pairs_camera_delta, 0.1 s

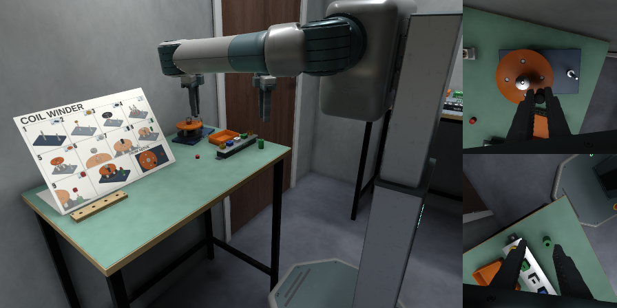R 130 -148 1216, 3 91 42, 21 41 -89, 45. L -155 -181 1328, 3 91 42, 32 -41 86, 17. Base. Camera 514, -3 -90 -43

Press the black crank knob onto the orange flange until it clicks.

R: rotation rx=+0.1 ry=+0.0 rz=+0.0 | L: position x=+3 y=+1 z=+0 rotation rx=-0.9 ry=-0.1 rz=+0.2 grip=-16
